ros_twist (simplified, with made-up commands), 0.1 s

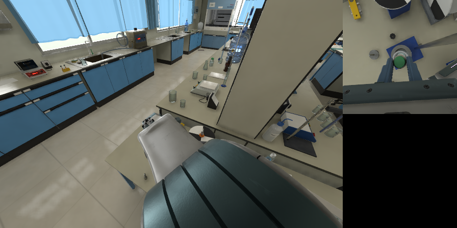R 318 292 324, 31 -19 -93, -52 -85 0, 27. Base. Camera 2 179 843, 70 25 -67, 34 -94 0

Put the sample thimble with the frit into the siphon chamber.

twist: {linear: {x: -0.007, y: -0.002, z: -0.111}, angular: {x: 0.00, y: 0.00, z: 0.00}}
gripper: {position: 0.024}
cmd_vel: {linear: {x: 0.000, y: 0.000}, angular: {z: 0.00}}
